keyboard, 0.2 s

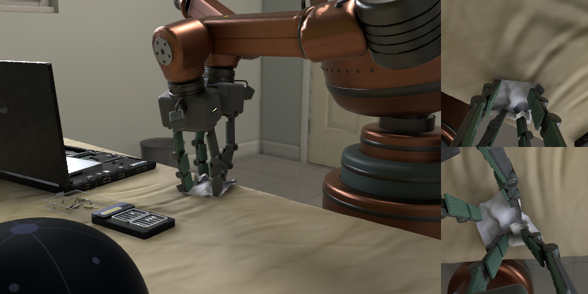R -16 270 983, -7 99 -10, -84 0 55, 48. L -36 270 916, 12 96 25, -90 0 43, 52. Camera 815, 0 22 98, 100 0 0

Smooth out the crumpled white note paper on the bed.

R> w1 z8
